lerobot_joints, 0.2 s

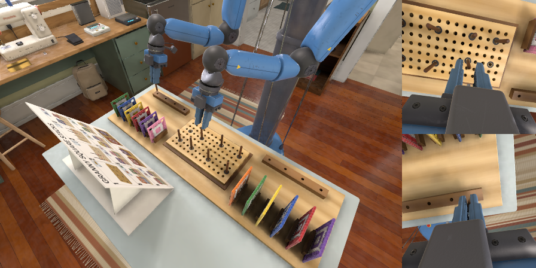R joints 29 0 111 9 -96 -27, 455 -376 117, 30 -1 -96, 0 -100 1, 7. L joints -35 18 90 -10 -94 33, 532 -34 126, 30 0 -95, 0 -100 0, 22. Torso joints 804. Base. Camera 891 278 634, -48 -43 -77, -64 76 -2
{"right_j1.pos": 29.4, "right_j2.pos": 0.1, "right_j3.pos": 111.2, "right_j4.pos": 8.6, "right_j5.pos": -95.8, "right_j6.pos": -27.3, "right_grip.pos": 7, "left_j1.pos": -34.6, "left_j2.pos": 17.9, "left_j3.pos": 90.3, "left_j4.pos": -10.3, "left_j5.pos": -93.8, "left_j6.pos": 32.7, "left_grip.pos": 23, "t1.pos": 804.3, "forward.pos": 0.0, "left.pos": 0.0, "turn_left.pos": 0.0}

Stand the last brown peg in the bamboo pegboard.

{"right_j1.pos": 22.6, "right_j2.pos": -0.2, "right_j3.pos": 114.5, "right_j4.pos": 6.9, "right_j5.pos": -98.1, "right_j6.pos": -20.6, "right_grip.pos": 0, "left_j1.pos": -30.7, "left_j2.pos": 18.6, "left_j3.pos": 95.6, "left_j4.pos": -8.7, "left_j5.pos": -100.4, "left_j6.pos": 28.0, "left_grip.pos": 26, "t1.pos": 804.2, "forward.pos": 0.0, "left.pos": -0.1, "turn_left.pos": 0.0}
